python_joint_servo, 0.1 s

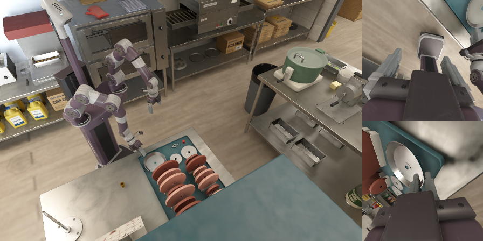R joints -25 40 58 85 24 -40 92, 445 -71 49, 61 0 -79, -79 0 -61, 14. L joints 0 13 17 113 0 37 0, 397 188 288, 0 0 -100, 0 -100 0, 94. Torso joints 812. Base. Camera 1130 -683 1398, -34 57 -75, 86 51 0
right.servo_j([-0.442, 0.703, 1.013, 1.480, 0.412, -0.705, 1.606])
right.gripper.move(0.014)
left.servo_j([-0.005, 0.235, 0.294, 1.976, 0.000, 0.638, 0.004])
left.gripper.move(0.094)
torso.move(0.812)
base.move(0.000, 0.000, 0.000)

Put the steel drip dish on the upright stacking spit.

right.servo_j([-0.441, 0.714, 1.008, 1.470, 0.414, -0.701, 1.602])
